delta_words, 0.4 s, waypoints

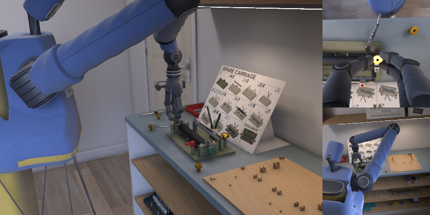R 36 503 1457, 0 100 1, -31 -1 95, 13, tips 0 -18 176, 15 17 177, -15 18 178. Base. Camera 597, -1 30 95, 100 5 0

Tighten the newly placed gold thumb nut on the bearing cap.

R left 2 cw 45 close 13t500510496i500495498m500493498 B500500500
